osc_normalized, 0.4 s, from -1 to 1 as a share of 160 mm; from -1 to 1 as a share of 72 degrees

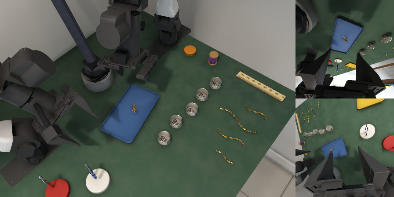R 201 -176 998, 39 35 -85, 8 -94 -34, 75. L 158 33 969, 14 -31 -94, 92 39 1, 75. Camera 522 -253 1526, -42 37 -83, 73 68 -7

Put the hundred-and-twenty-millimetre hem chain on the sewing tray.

done
